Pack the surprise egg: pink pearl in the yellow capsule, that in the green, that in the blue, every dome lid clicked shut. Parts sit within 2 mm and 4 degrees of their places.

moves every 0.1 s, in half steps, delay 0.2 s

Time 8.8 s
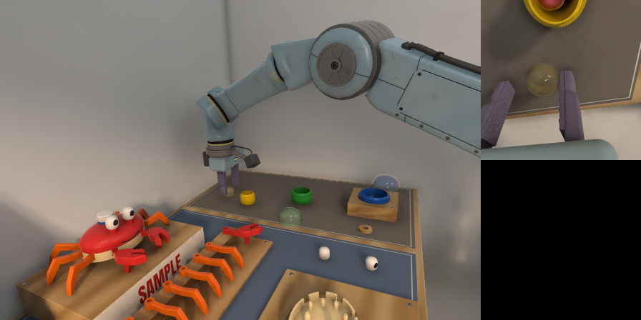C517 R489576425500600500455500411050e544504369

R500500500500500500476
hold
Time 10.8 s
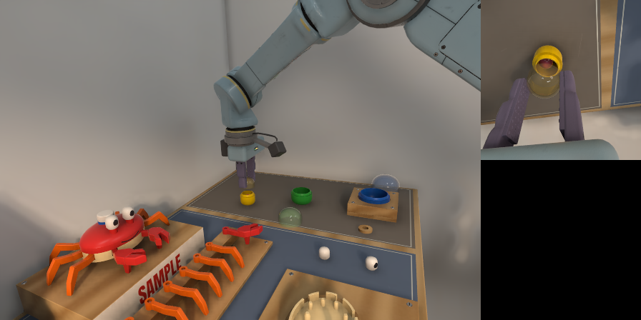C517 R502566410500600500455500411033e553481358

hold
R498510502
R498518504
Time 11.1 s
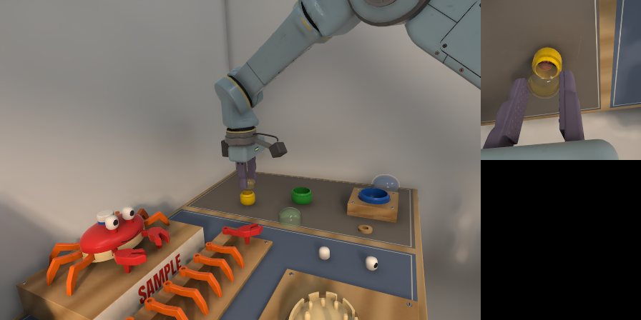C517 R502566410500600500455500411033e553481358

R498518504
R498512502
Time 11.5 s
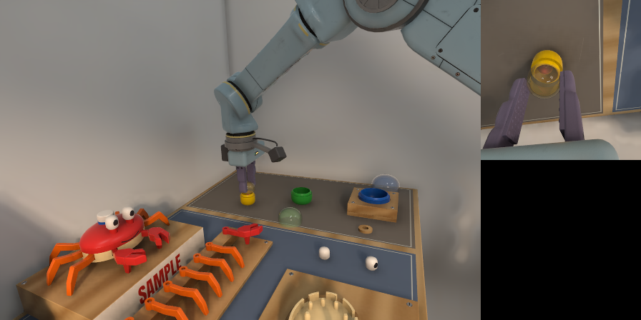C517 R501569411500600500455500411033e552483359

R500510500
R500512500498500502500
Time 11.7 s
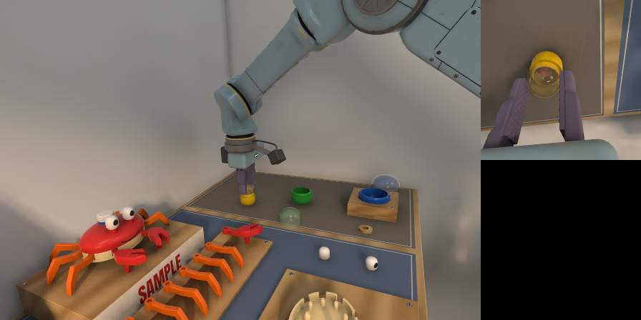C517 R501570411501600500455500411033e552483359

R500522498
R500530498
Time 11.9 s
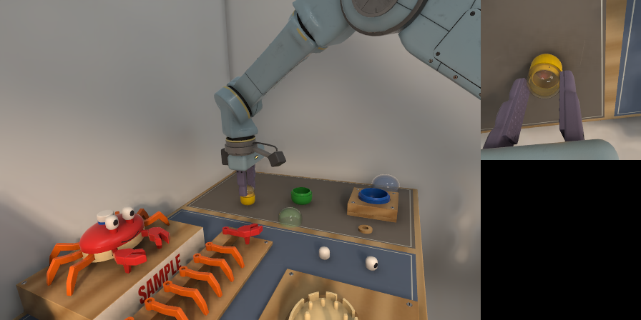C517 R501570411500600500455500411033e552484360

R500530498
hold
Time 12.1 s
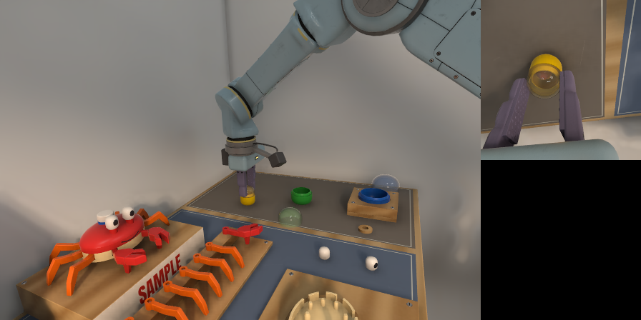C517 R501571411499600500455500411033e552484360

hold
R500526498494500500500
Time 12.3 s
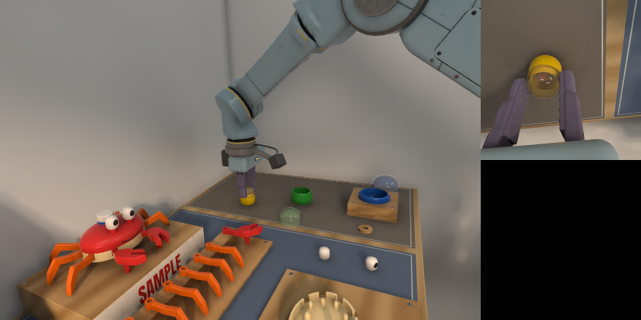C517 R501571411499600501455501411033e552484360

hold
hold
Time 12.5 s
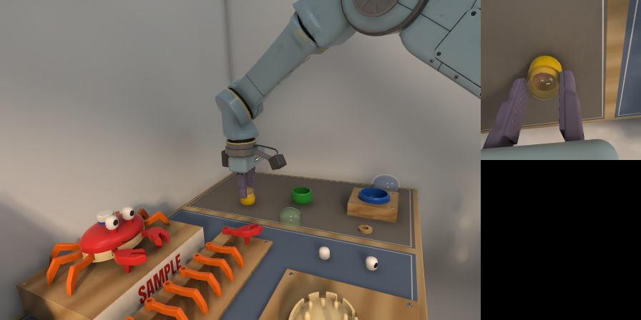C517 R501572411499600501455501411033e552484360

R502498500498500498500
R504472500
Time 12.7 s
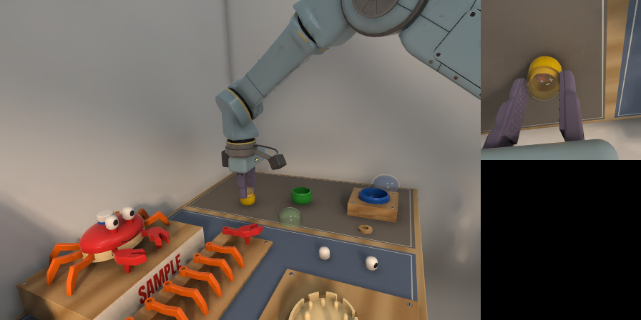C517 R501572411499600500455500411033e552484360

R516450501500500500500
R532444497
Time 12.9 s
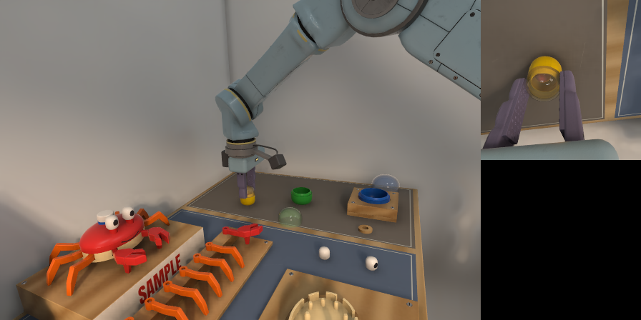C517 R501571411500600500455500411033e553483359

R554454496
R572466495
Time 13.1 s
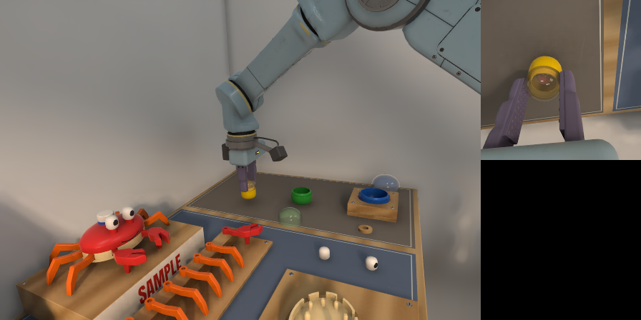C517 R503565411500600500455500411033e556479358

R582480493
R580492493
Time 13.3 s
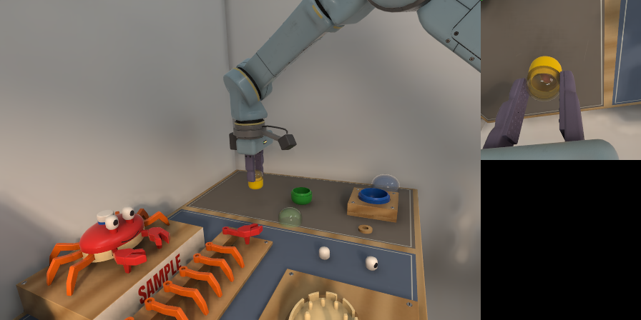C517 R510560410500600500455500411033e561473356

R572504495
R560510494
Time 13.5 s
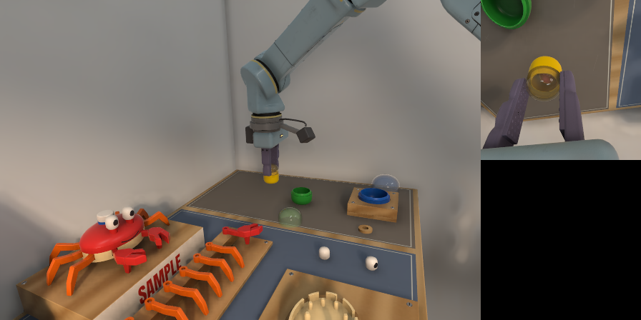C517 R519559410500600500455500411033e567469355

R542512496
R528512497
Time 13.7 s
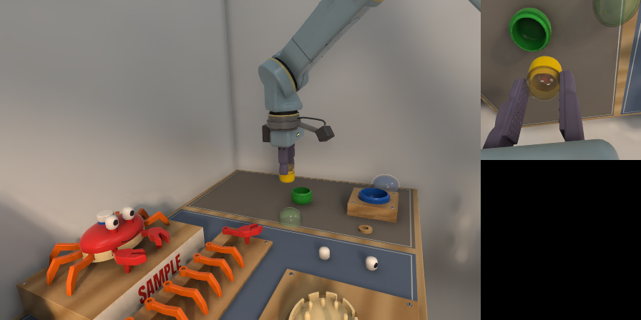C517 R527559409500600500455500411033e570466354

hold
R504502500
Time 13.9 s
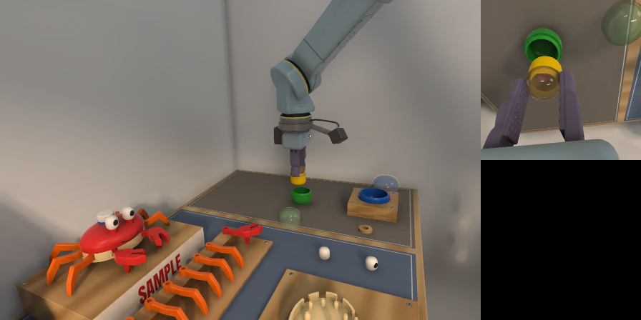C517 R531561409500600500455500411033e572466354

hold
hold
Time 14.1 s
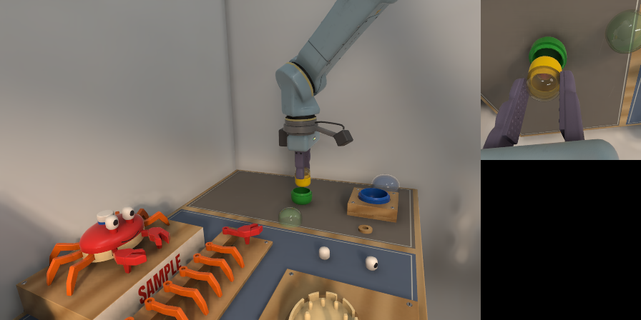C517 R532561409500600500455500411033e572466354

hold
hold
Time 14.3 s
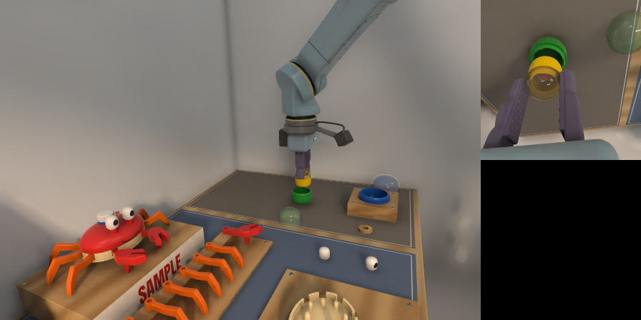C517 R532561409500600500455500411033e572466354

hold
hold
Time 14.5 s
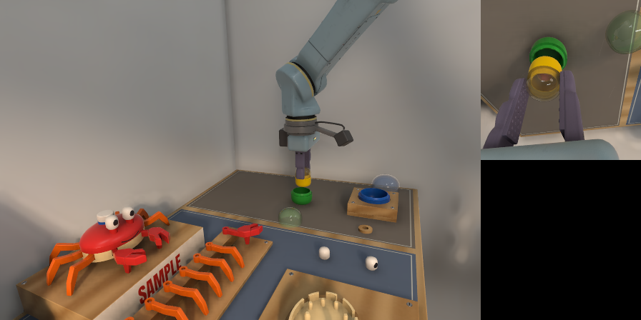C517 R532561409500600500455500411033e572466354

hold
hold
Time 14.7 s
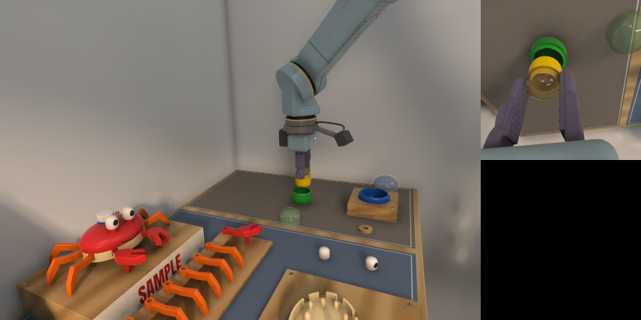C517 R532561409500600500455500411033e572466354

hold
R498508502
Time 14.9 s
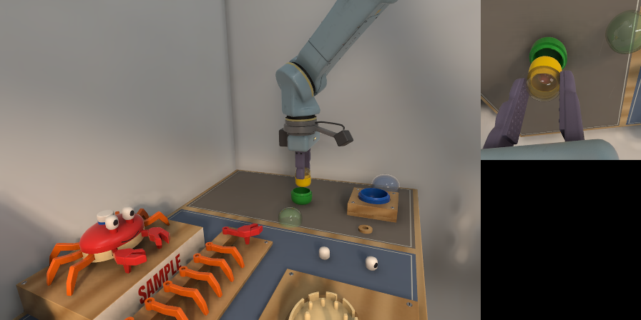C517 R532561409500600500455500411033e572466354

R496516502
R494524502
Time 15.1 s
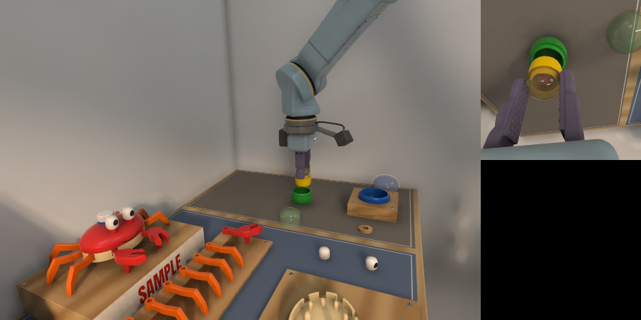C517 R532561409500600500455500411033e571466354

R496526500
R498526500
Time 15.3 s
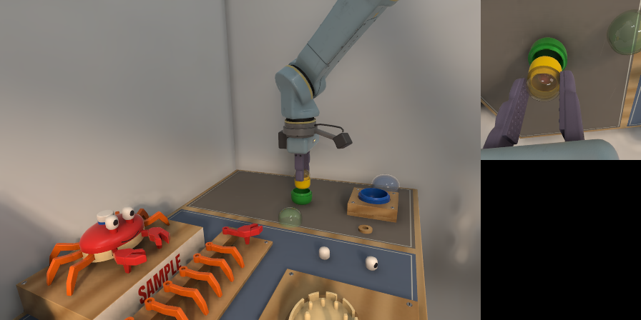C517 R532564409500600500455500411033e570467355

R500522500
R500516500
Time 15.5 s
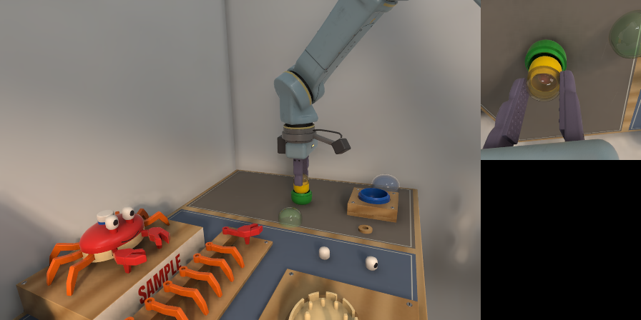C517 R531567409500600500455500411033e569468356

R500512500
R500508500
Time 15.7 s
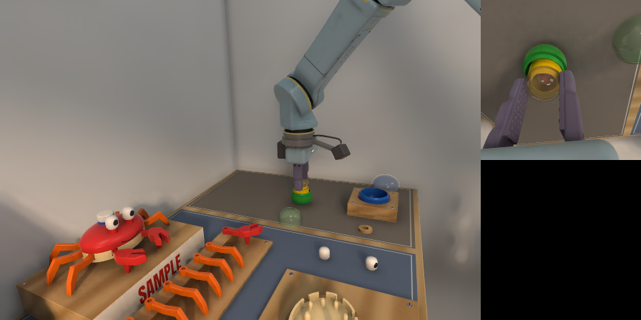C517 R531569409500600500455500411033e569469357

R500504500500500500510
R500500500500500500509
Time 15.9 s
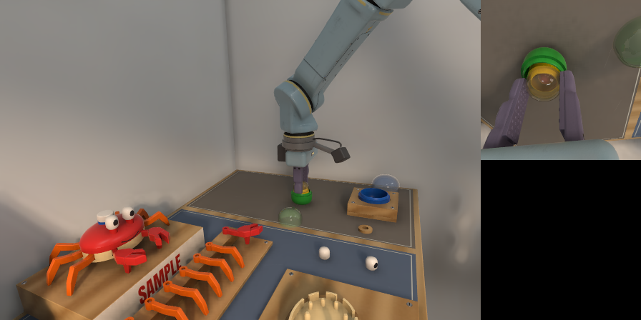C517 R531570409500600500455500411033e569469357

hold
hold
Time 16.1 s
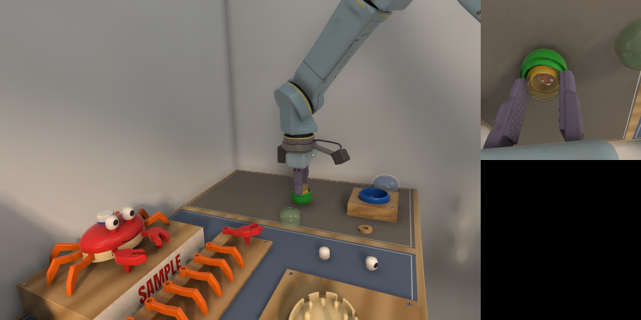C517 R531570409500600500455500411036e569469358

R500498500
R498484498
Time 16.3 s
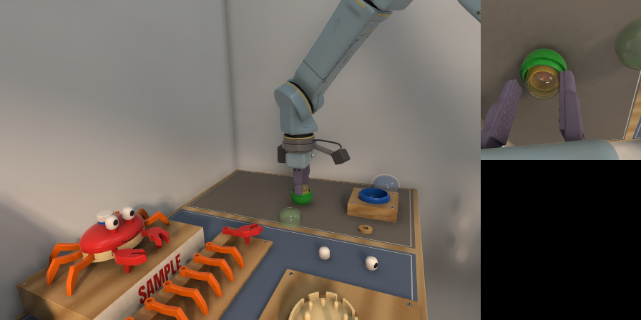C517 R531570409500600500455500411042e569469358

R496468492500500500521
R491466472
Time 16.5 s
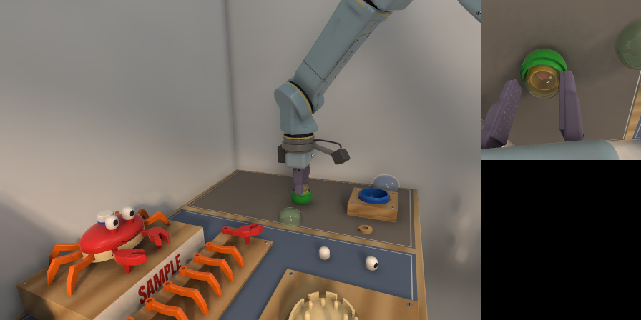C517 R531570409500600500455500411042e569469357

R482470449
R475484427
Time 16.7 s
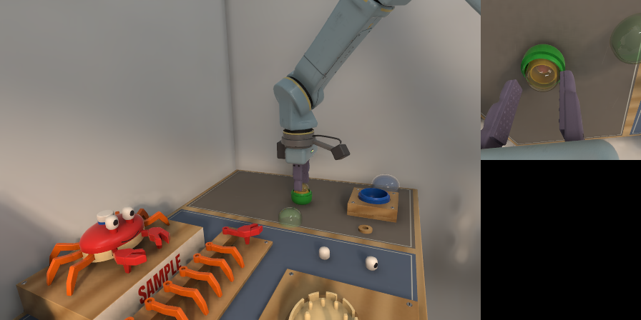C517 R531566408500600500455500411046e570467354

R472498415
R473508421
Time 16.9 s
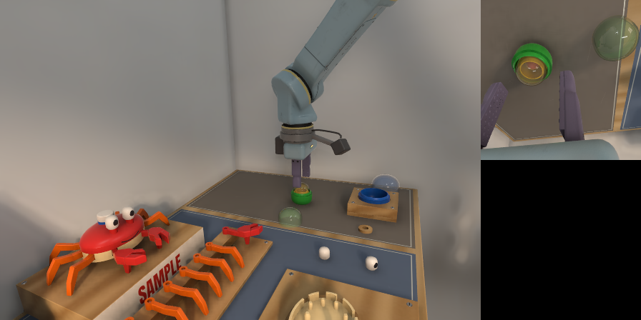C517 R528563401500600500455500411063e570464349

R479512435
R486514453
